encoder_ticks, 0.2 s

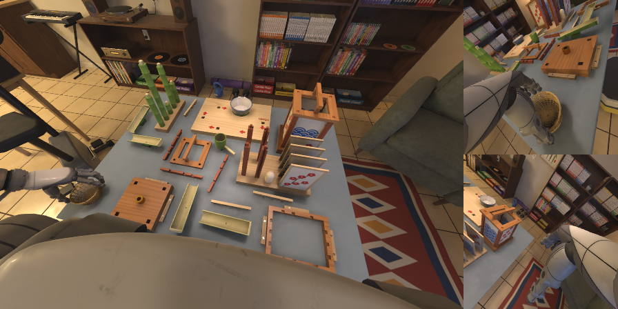R joints 8 93 29 128 96 -85 33, 472 -438 416, 0 0 -100, 99 17 0, 104, tips 9 -10 133, 25 112 135, 6 113 135, -11 113 131. L joints -47 52 44 117 102 -76 -54, 218 593 50, -4 -7 -100, -77 64 -2, 98, tips 10 5 134, 25 -109 136, 6 -111 135, -11 -111 131. Torso joints 691. Base. Head 12 55. Camera 122 15 599, 56 12 -82, 21 -98 0
2144,3108,2377,3501,3140,1076,2426,104,9,-10,133,25,112,135,6,113,135,-11,113,131,1510,2641,2551,3375,3212,1183,1430,98,10,5,134,25,-109,136,6,-111,135,-11,-111,131,691,0,0,2048,2184,2674

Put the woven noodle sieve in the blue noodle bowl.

2144,3108,2377,3501,3140,1076,2426,104,9,-10,133,25,112,135,7,113,135,-11,113,131,1510,2641,2551,3375,3212,1183,1430,86,10,0,134,25,-102,135,6,-100,135,-11,-101,131,691,0,0,2048,2185,2674
